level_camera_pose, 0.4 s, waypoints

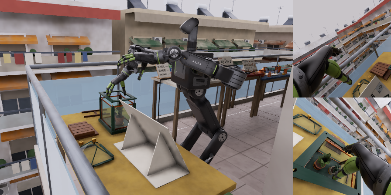R -182 385 1318, -4 100 -1, -87 -4 -49, 96, tips 16 -8 124, 21 106 124, 4 106 125, -12 107 121, -29 104 102. L -74 168 986, -61 78 13, 79 60 9, 96, tips 15 12 123, 21 -106 124, 4 -106 125, -13 -107 122, -28 -104 102. Base. Camera 609, 1 29 96, 100 -3 0
R455596580496600499413496451096t500500500i500500500m500500500r500500500l500500500 L481542496439578513579560509096t500500500i500500500m500500500r500500500l500500500 B500500500

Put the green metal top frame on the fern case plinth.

R455597580497600501413497450096t500484493m499516495
